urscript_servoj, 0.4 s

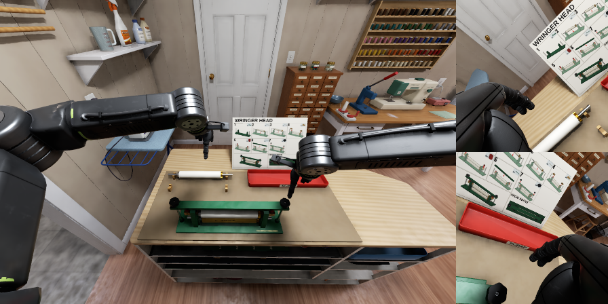R joints 130 48 -133 130 73 -72 109, 446 -206 271, -13 7 -99, 87 -48 -15, 81, tips 13 -8 104, 20 84 105, 5 87 105, -8 34 56, -18 33 51. L joints 106 34 -95 107 69 -79 74, 543 71 351, -1 0 -100, -100 4 1, 81, tips 13 8 104, 20 -84 105, 6 -87 105, -8 -34 56, -18 -33 50. Torso joints 810. Base. Camera 140 -1 669, 76 1 -65, 1 -100 0
servoj([2.2631, 0.8324, -2.3251, 2.2701, 1.2818, -1.2623, 1.9091]) # right
rq_move(0) # right
set_thumb([0.013, -0.008, 0.104]) # right
set_index([0.020, 0.084, 0.105]) # right
set_middle([0.005, 0.087, 0.105]) # right
set_ring([-0.008, 0.034, 0.056]) # right
set_little([-0.018, 0.033, 0.051]) # right
servoj([1.8493, 0.5935, -1.6525, 1.8747, 1.1984, -1.3755, 1.2930]) # left
rq_move(0) # left
set_thumb([0.013, 0.008, 0.104]) # left
set_index([0.020, -0.084, 0.105]) # left
set_middle([0.006, -0.087, 0.105]) # left
set_ring([-0.008, -0.034, 0.056]) # left
set_little([-0.018, -0.033, 0.050]) # left
set_torso([0.810])
set_base([0.000, 0.000, 0.0000])

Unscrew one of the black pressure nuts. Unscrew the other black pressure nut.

servoj([2.2178, 0.8049, -2.3356, 2.2587, 1.2550, -1.2686, 2.0029]) # right
rq_move(70) # right
set_thumb([0.013, 0.004, 0.105]) # right
set_index([0.020, 0.073, 0.105]) # right
set_middle([0.005, 0.075, 0.105]) # right
set_ring([-0.008, 0.034, 0.055]) # right
set_little([-0.018, 0.032, 0.051]) # right
servoj([1.7974, 0.8969, -1.7583, 2.0320, 1.3512, -1.0555, 0.6963]) # left
rq_move(70) # left
set_thumb([0.013, -0.004, 0.105]) # left
set_index([0.020, -0.073, 0.105]) # left
set_middle([0.006, -0.075, 0.105]) # left
